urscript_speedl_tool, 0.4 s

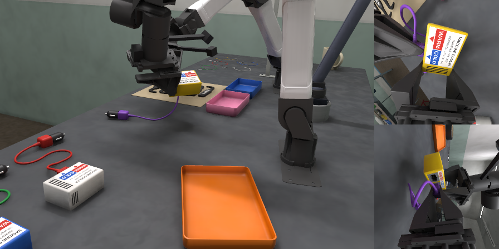R -20 201 851, -7 35 -93, 9 -93 -35, 14. L -35 215 803, -9 92 39, 35 39 -85, 54. Camera 319, 1 37 93, 100 -4 0

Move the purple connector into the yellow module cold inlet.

speedl(in_tool([-0.002, 0.000, 0.004, 0.01, -0.02, -0.01]), a=5) # right
rq_move(243) # right
speedl(in_tool([-0.004, 0.002, 0.000, -0.01, 0.00, 0.00]), a=5) # left
rq_move(104) # left
